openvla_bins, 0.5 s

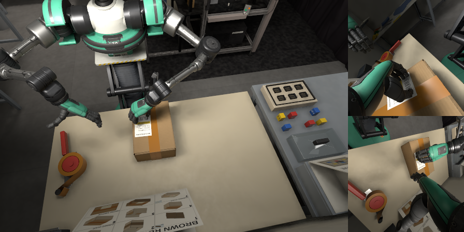R -381 44 747, -27 87 42, 78 -6 62, 96, tips 15 -36 106, 21 130 107, 4 131 108, -13 130 104, -31 125 84. L -153 -2 921, 0 52 86, 99 -13 8, 36, tips 15 -21 124, 21 -72 126, 4 -72 125, -12 -73 122, -27 -75 109. Base. Camera 1711, 0 -51 -86

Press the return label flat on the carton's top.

128 128 128 128 128 128 255 128 128 128 128 128 128 128 128 128 128 128 128 128 128 128 128 129 130 128 128 128 100 128 129 128 128 127 128 128 128 128 128 128 128 128 128 128 128 128 128
